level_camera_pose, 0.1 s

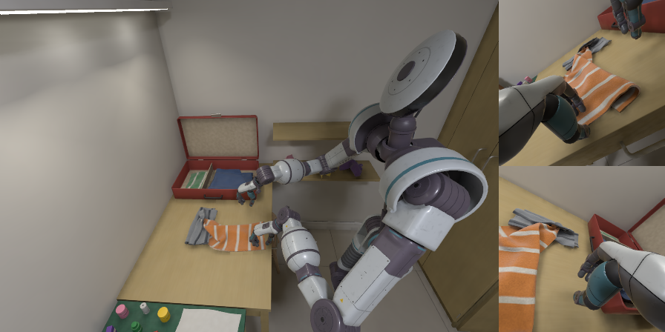R -70 960 1031, 0 100 0, -91 0 42, 34, tips 21 31 153, 30 85 155, 6 86 155. L 11 1033 800, -6 100 1, 99 6 -8, 31, tips 21 -32 153, 30 -84 155, 6 -84 154. Base. Camera 1056, -3 56 83, 100 6 0
R483740508500600500409500542034t500500500i500500500m500500500 L503758450494600501599506492031t500500500i500500500m500500500 B500500500

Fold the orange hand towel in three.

R482740508500600500409500542034i500501500 L502759450492600501599508492022t500495500i500505500m500504500
